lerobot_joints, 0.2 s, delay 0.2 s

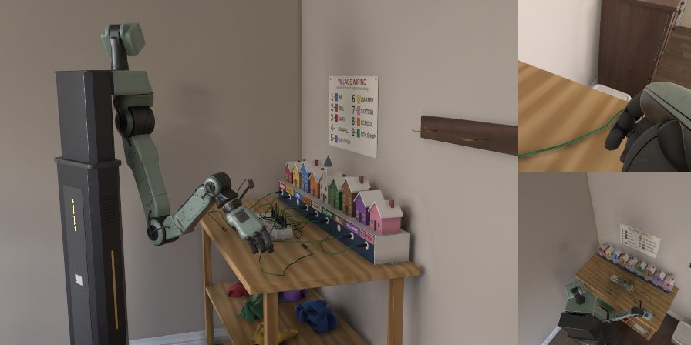R joints 86 14 118 6 -93 40, 190 -548 56, 48 -8 -87, -38 -92 -13, 17, tips 22 31 129, 23 82 131, 8 53 89, -13 49 79. Torso joints 536. Base. Camera -1096 -1793 613, 70 69 -17, 70 -71 -2
{"j1.pos": 85.7, "j2.pos": 13.5, "j3.pos": 118.4, "j4.pos": 6.4, "j5.pos": -93.1, "j6.pos": 40.3, "grip.pos": 15, "thumb_x.pos": 21.7, "thumb_y.pos": 31.0, "thumb_z.pos": 128.9, "index_x.pos": 23.0, "index_y.pos": 81.6, "index_z.pos": 130.6, "middle_x.pos": 8.2, "middle_y.pos": 52.8, "middle_z.pos": 89.2, "ring_x.pos": -13.4, "ring_y.pos": 48.6, "ring_z.pos": 79.5, "t1.pos": 536.1, "forward.pos": 0.0, "left.pos": 0.0, "turn_left.pos": 0.0}

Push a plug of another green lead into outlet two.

{"j1.pos": 88.7, "j2.pos": 9.9, "j3.pos": 122.5, "j4.pos": 26.1, "j5.pos": -95.4, "j6.pos": 16.8, "grip.pos": 12, "thumb_x.pos": 22.7, "thumb_y.pos": 32.3, "thumb_z.pos": 128.9, "index_x.pos": 23.1, "index_y.pos": 78.7, "index_z.pos": 130.8, "middle_x.pos": 8.3, "middle_y.pos": 52.0, "middle_z.pos": 88.8, "ring_x.pos": -13.4, "ring_y.pos": 47.9, "ring_z.pos": 79.7, "t1.pos": 536.1, "forward.pos": 0.1, "left.pos": 0.0, "turn_left.pos": 0.0}
